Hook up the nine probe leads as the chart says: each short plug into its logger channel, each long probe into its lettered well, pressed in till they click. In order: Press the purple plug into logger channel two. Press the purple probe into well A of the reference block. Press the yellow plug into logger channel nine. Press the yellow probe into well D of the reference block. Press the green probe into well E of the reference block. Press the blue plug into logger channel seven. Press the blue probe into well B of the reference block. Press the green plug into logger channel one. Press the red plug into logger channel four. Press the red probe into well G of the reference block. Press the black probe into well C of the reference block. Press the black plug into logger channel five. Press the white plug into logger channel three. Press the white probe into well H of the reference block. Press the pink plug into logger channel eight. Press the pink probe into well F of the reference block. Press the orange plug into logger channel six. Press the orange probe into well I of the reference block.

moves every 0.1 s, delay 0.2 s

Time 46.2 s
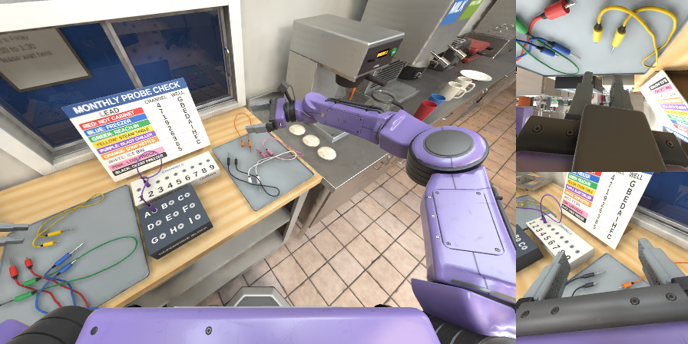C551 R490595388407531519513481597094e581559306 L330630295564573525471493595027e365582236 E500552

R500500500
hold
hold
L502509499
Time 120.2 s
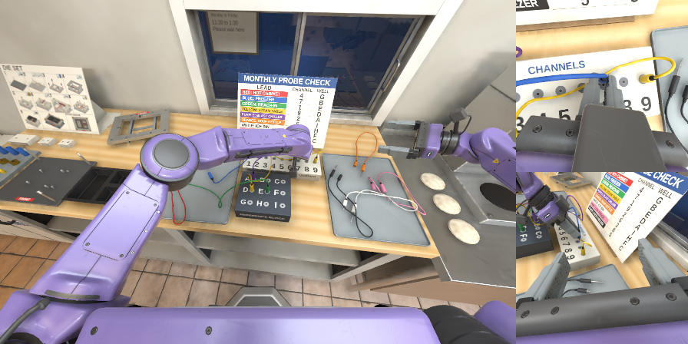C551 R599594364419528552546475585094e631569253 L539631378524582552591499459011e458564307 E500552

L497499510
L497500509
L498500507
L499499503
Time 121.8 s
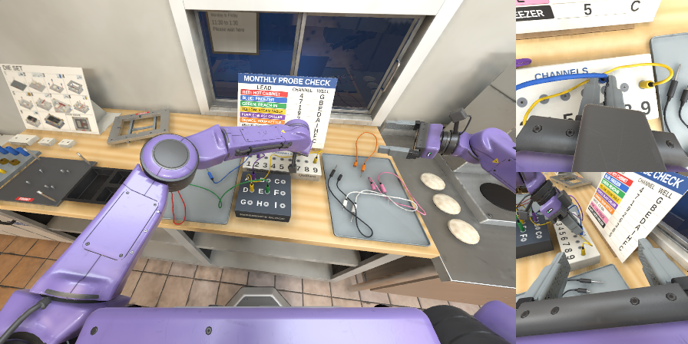C551 R599594364419528552546475585094e631569253 L539629379524582552591499459011e457563307 E500552

L502500491
L502501491
L501500494
hold
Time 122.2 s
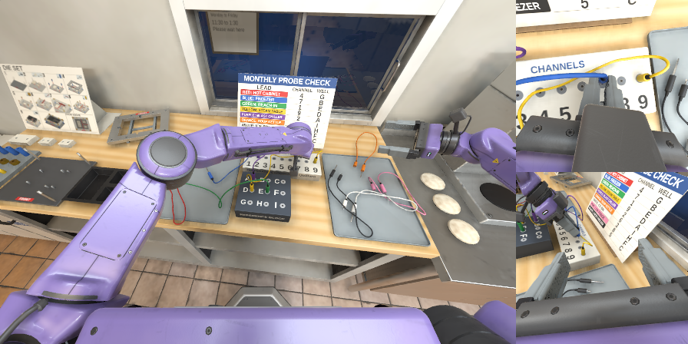C551 R599594364419528552546475585094e631569253 L540629376524582553591500459011e457561306 E500552

hold
hold
L500502501
L500505501
L500507501
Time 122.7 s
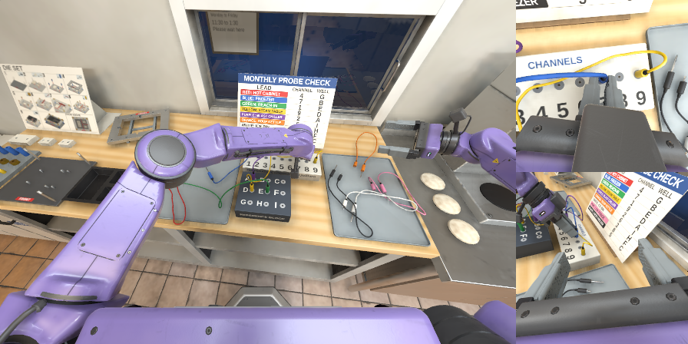C551 R599594364419528552546475585094e631569253 L540629375524582552591499459011e457561306 E500552

L500508500
L500508500
L500507500
L500504500
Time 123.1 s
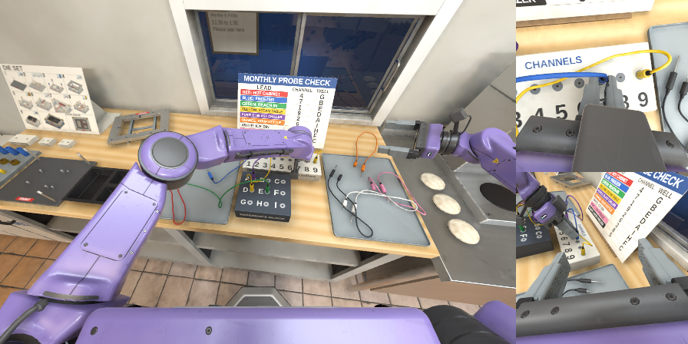C551 R599594364419528552546475585094e631569253 L540632375524582552591499459011e457562306 E500552

L500503500
hold
hold
L500506500
L500510500
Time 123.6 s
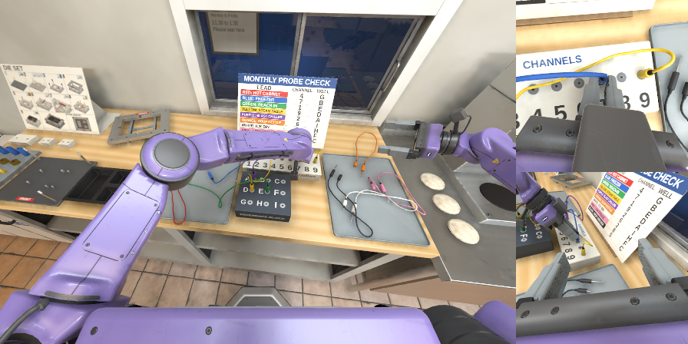C551 R599594364419528552546475585094e631569253 L540632376524581553591500459011e458563307 E500552

L500513500e501509501
L500512500e500509501
L500512500
L500512500
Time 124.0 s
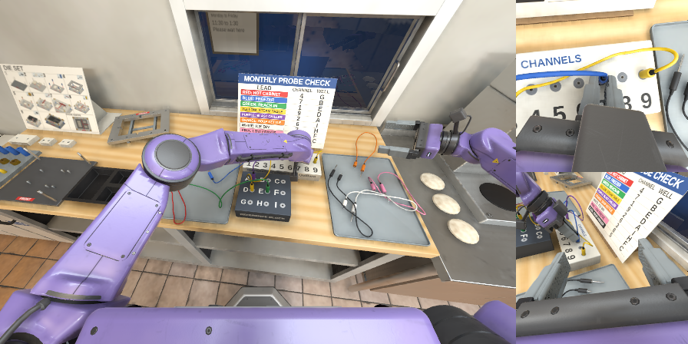C550 R599594364419528552546475585094e632569254 L541634376525581554591500459011e458564307 E500552

L500509500
L500508500
L500505500
L500502500498500501510
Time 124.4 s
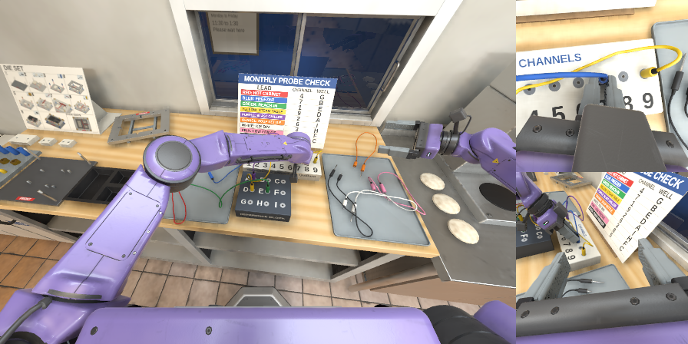C550 R599594364419528552546475585094e632569254 L541635376525581554591500459011e458565307 E500552

L500501500
L500497501
hold
hold
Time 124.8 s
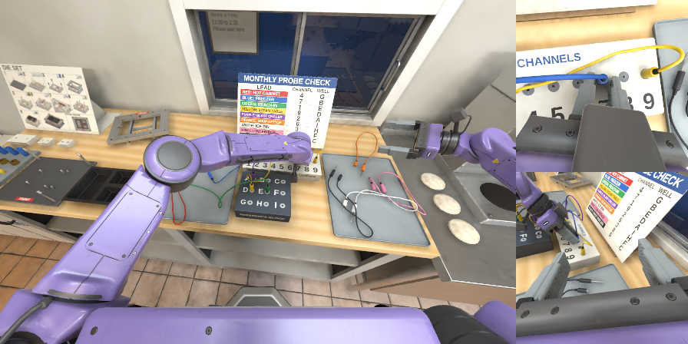C551 R599594364419528552546475585094e631569252 L540635375524582552591500459021e458564306 E500552

hold
hold
hold
L498496498
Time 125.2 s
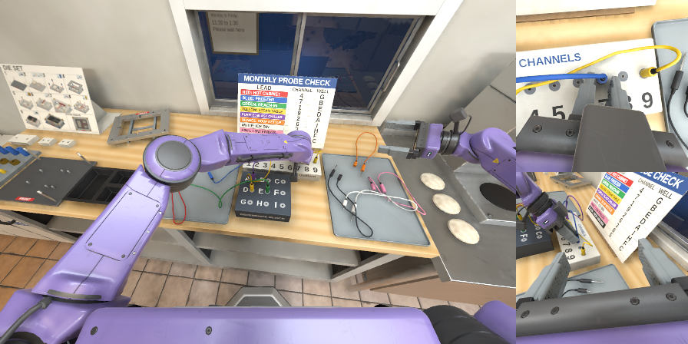C551 R599594364419528552546475585094e631569253 L540635375524582552591500459021e458564307 E500552

L497491494
L495483489
L493477485500500501506
L490469484499502504500e486476498
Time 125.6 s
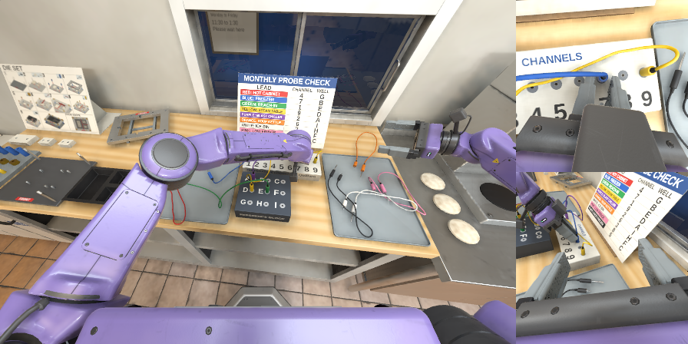C551 R599594364419528552546475585094e631569253 L540632374524582553591500459021e456561307 E500552

L487464484497503509500e487477496
L482463488495507517500e496482496
L478466491493511525500e506486494
L473470494491514530500e513491494
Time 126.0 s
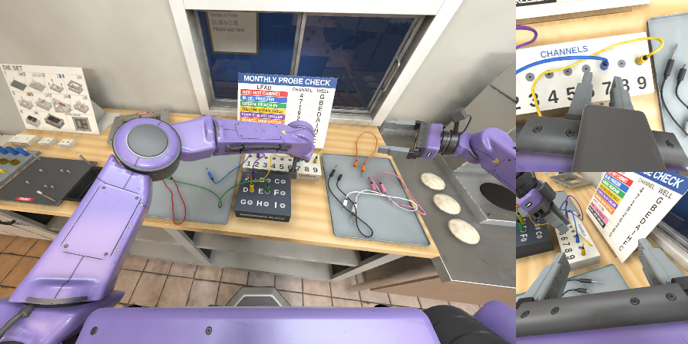C551 R599594364419528552546475585094e631569253 L535620368518585550589507456027e452553306 E500552

L470474495489516531500e516495494
L466477496488517531500e515497494
L463479497487518530500e514499495
L460483496487518530500e512500497
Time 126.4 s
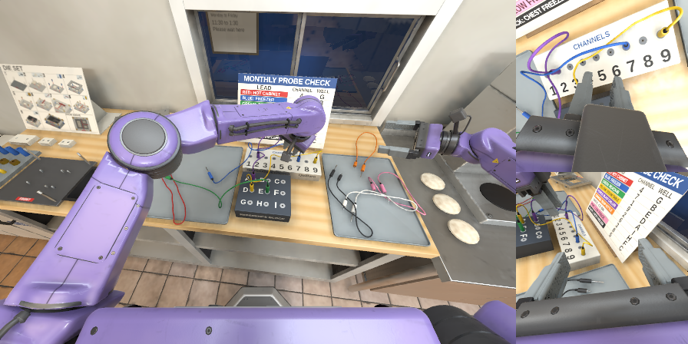C551 R599594364419528552546475585094e631569253 L525610366494592538572531438027e456550304 E500552

L458485496486519530500e509501498
L455490496485519530500e506502499
L452493497483520529500e501502500
L450497496482520529500e496503502
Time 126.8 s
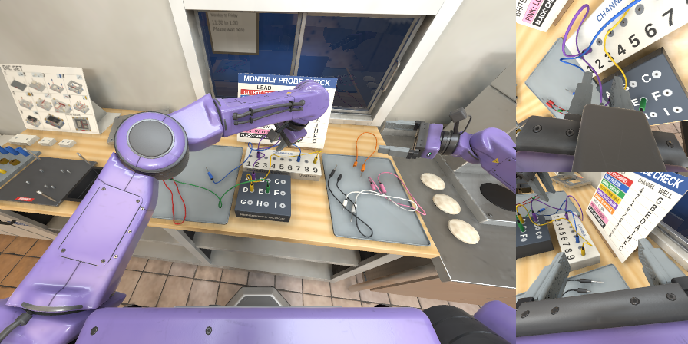C551 R599594364419528552546475585094e631569253 L508605365465590526538539416027e459550303 E500552

L448500496481520528500e492503504
L446506495480519528500e488505505
L446511494480518527500e485506506
L449516494480516525500
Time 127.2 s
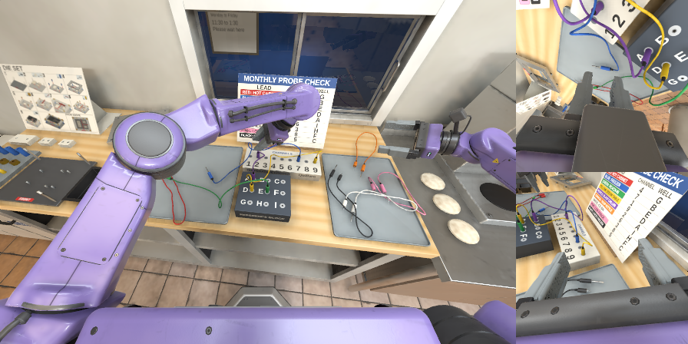C551 R599594364419528552546475585094e631569253 L492604364444581519508528404027e455551304 E500552

L456518495481514522500
L467516496485510516500
L479512498490506510500
L490506499
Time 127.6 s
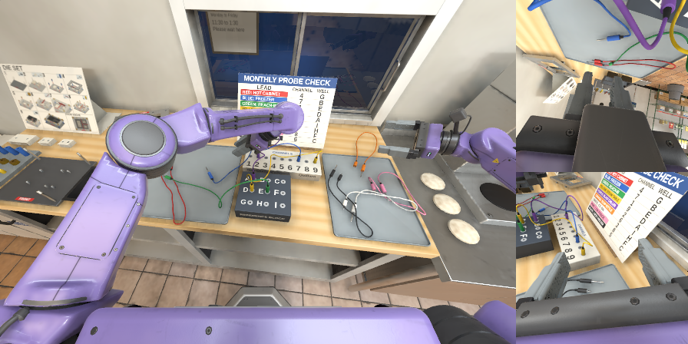C551 R599594364419528552546475585094e631569253 L477610362427567514485505401027e451553306 E500552

L496503499498501502500
hold
hold
hold
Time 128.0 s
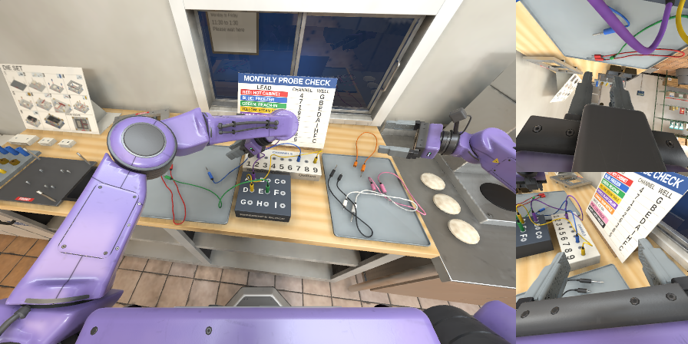C551 R599594364419528552546475585094e631569253 L474612362425565513483500401027e450554306 E500552

L498499500501502500500
L495499500502506500500
L491501500504513501500e478490500
L488506500505519501500
L486509498506524501500
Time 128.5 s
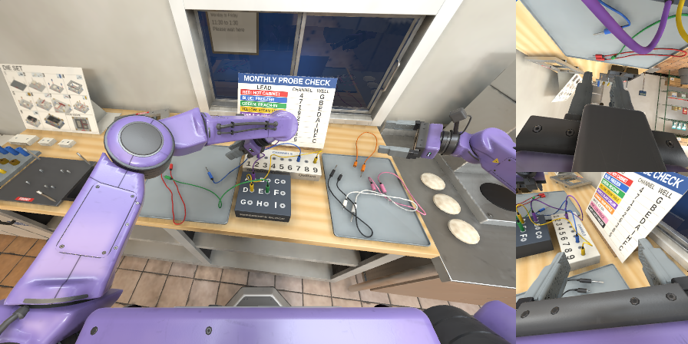C551 R599594364419528552546475585094e631569253 L473612362425564517479501402027e446552306 E500552

L484511495506526501500
L483511492505527502500
L482511488504527503500e449508496
L481510483503528504500e447511493
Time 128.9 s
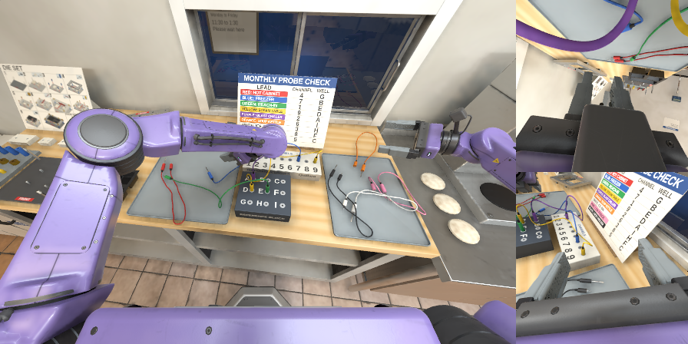C551 R599594364419528552546475585094e631569253 L468615361433561543451508413027e430551306 E500552

L479508478502529505500
L479506475499527506500
L481504474497524506500
L486506481496517504500
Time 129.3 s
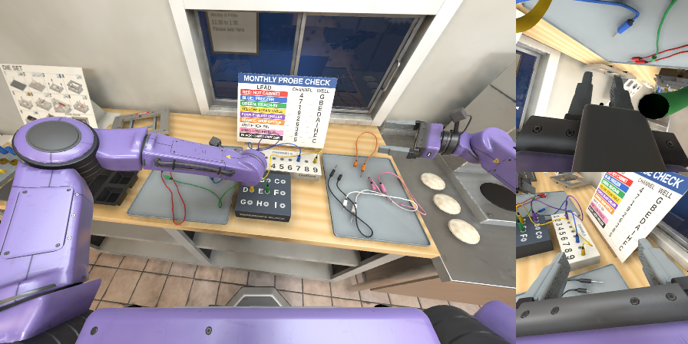C551 R599594364419528552546475585094e631569253 L461618354450556566424507436027e410554302 E500552

L491508490496511503500e477510490
hold
hold
hold
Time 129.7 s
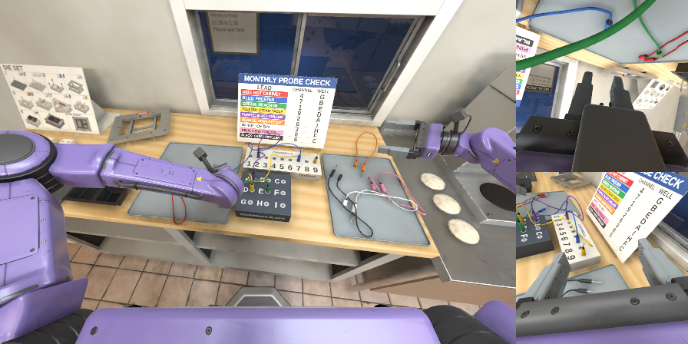C551 R599594364419528552546475585094e632569253 L456620348462557573412501453027e401557298 E500552

L499500500
hold
L499501501
L495502509500499500500
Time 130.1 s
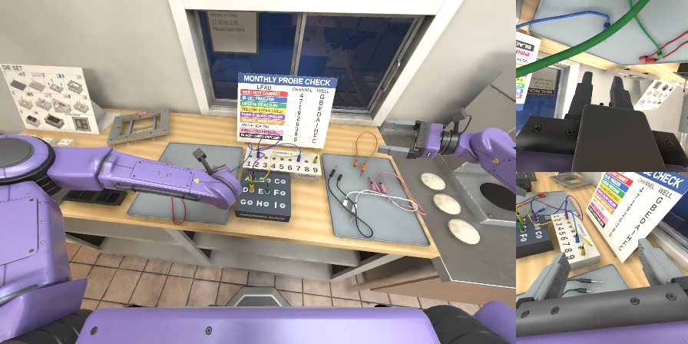C551 R599594364419528552546475585094e631569253 L456621348462557573412500453027e400557298 E500552

L491505519500498500500
L486517529499496500500
L484530533499495499500e500521505
L486540527500495499500
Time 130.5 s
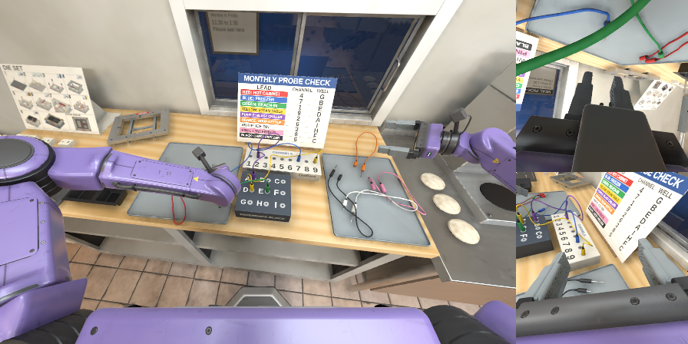C551 R599594364419528552546475585094e631569253 L454622353460557572412500452027e400559298 E500552

L490543519
L495539510500499500500
L498532504500500500500e506516505
L499524501e503514503
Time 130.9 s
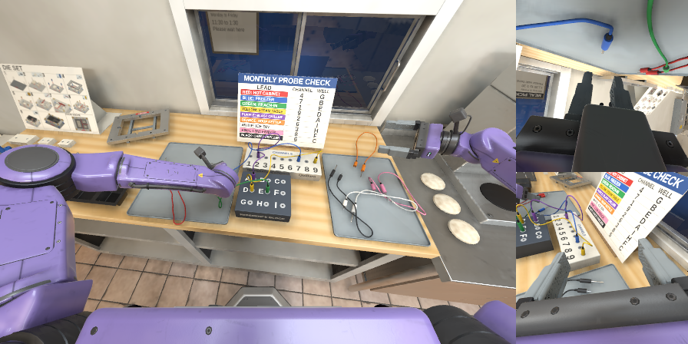C551 R599594364419528552546475585094e632569253 L449636362457558569415500447027e402566301 E500552

L500518500
L500512500
L500508499
L500504500
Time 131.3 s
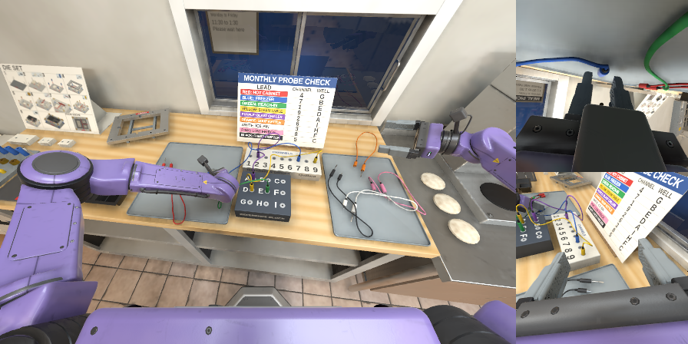C551 R599594364419528552546475585094e631569253 L449644363457558569415500447027e404571302 E500552

L500501500
hold
L500501500500500500473
hold
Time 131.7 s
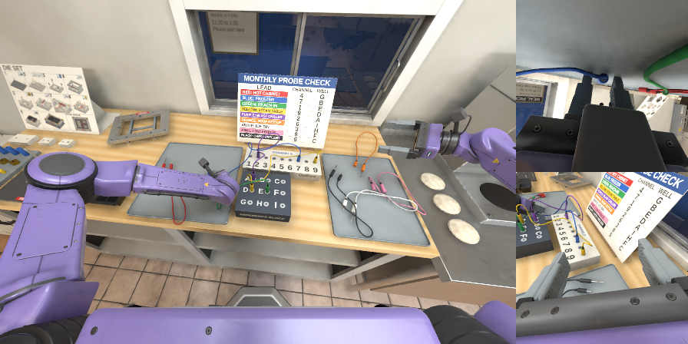C551 R599594364419528552546475585094e631569253 L449646363457558569415500447027e404571302 E500552

hold
hold
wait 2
L500497500
L500491500500499498500
